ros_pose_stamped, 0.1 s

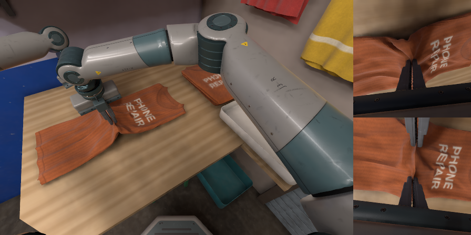R 505 248 885, 15 2 -99, 55 -84 7, 4. L 591 309 889, -17 -33 -93, 54 -82 19, 4. Base. Head 0 50. Camera 133 3 1350, 64 0 -77, 0 -100 0
right_pose: {position: {x: 0.5051, y: 0.2484, z: 0.8854}, orientation: {x: 0.955, y: 0.287, z: 0.077, w: 0.012}}
right_gripper: {position: 0.0041}
left_pose: {position: {x: 0.5906, y: 0.3087, z: 0.8888}, orientation: {x: 0.945, y: 0.267, z: -0.131, w: 0.136}}
left_gripper: {position: 0.0044}
base: {forward: 0.0000, left: 0.0000, turn_left: 0.000}
head: {pan: 0.000, tilt: 0.873}

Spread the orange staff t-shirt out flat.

right_pose: {position: {x: 0.5025, y: 0.2465, z: 0.9052}, orientation: {x: 0.951, y: 0.296, z: 0.092, w: 0.021}}
right_gripper: {position: 0.0000}
left_pose: {position: {x: 0.5869, y: 0.3086, z: 0.9084}, orientation: {x: 0.942, y: 0.267, z: -0.106, w: 0.173}}
left_gripper: {position: 0.0000}
base: {forward: -0.0001, left: -0.0001, turn_left: 0.000}
